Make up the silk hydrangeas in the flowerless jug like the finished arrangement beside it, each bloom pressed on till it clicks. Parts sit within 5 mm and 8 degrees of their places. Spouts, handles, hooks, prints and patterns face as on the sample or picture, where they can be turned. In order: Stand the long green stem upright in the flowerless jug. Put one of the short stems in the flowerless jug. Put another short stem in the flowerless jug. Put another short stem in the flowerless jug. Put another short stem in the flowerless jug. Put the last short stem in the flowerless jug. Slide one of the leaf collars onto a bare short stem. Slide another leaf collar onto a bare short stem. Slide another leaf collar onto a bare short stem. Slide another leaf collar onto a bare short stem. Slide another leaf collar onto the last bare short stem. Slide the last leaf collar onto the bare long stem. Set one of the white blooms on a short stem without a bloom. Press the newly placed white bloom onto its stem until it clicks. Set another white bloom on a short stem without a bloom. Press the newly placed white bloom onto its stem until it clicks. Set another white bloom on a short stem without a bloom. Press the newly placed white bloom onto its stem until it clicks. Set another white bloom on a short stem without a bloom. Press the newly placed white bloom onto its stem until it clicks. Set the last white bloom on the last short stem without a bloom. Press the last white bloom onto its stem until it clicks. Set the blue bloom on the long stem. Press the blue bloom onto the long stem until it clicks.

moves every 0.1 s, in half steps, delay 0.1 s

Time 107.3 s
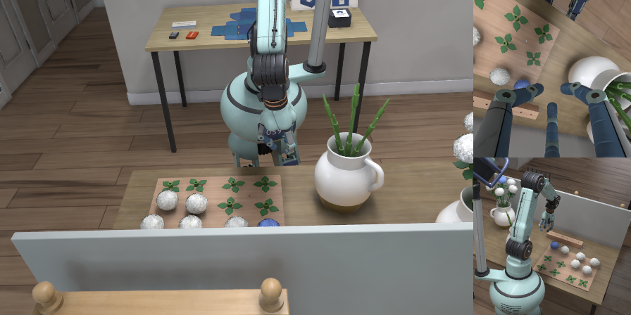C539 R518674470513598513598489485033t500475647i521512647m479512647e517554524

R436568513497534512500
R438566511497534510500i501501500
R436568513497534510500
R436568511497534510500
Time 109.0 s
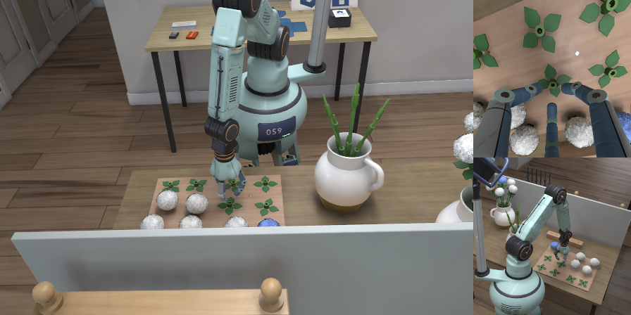C539 R479722476500600500566500425035t500474647i522513647m478512647e495577499

R502514500t500502499i498499499m502499499
R502522498t500502500m501500500
R502528498
R500532500t500504499i494497498m506497498
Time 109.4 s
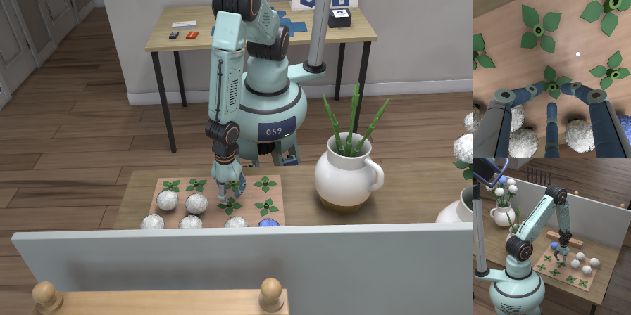C539 R480726476500600500566500425032t500476647i521512646m479512647e494581496

R500530500t500503500i498499500m502499500
R500524500t500505498i495497498m507496497
R500516500t500499500i502501501m499500500
R500508500t500500501i501500501m499500501
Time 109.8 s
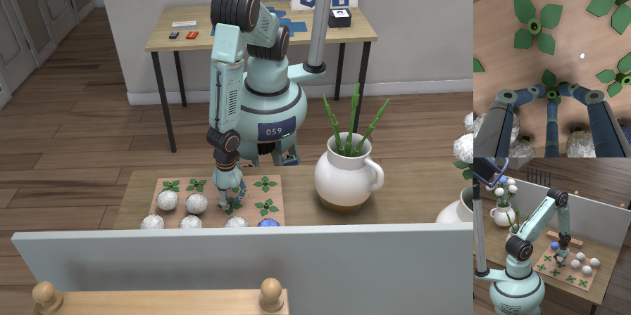C539 R480732476500600501566500425023t500480646i517510645m484510645e493585493

Rt500499501
hold
Rt500505500i496498500m504498500
Rm505497500
